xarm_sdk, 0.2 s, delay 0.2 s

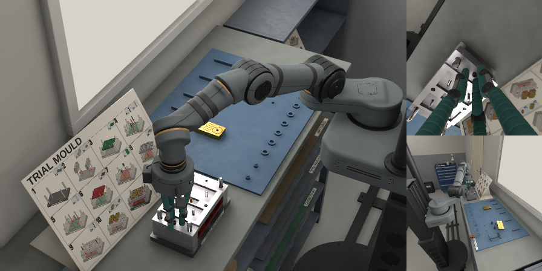R 413 512 93, 1 1 -100, 13 99 1, 20. Base. Camera -127 1411 1331, 34 -66 -67, -89 -45 -1
arm.set_servo_cartesian([413.5, 511.6, 93.5, 179.3, 0.2, 172.6])
arm.set_gripper_position(136)
base.move(0.0, 0.0, 0.0)

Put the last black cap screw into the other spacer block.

arm.set_servo_cartesian([416.9, 476.5, 131.6, 179.2, 0.2, 173.0])
arm.set_gripper_position(182)
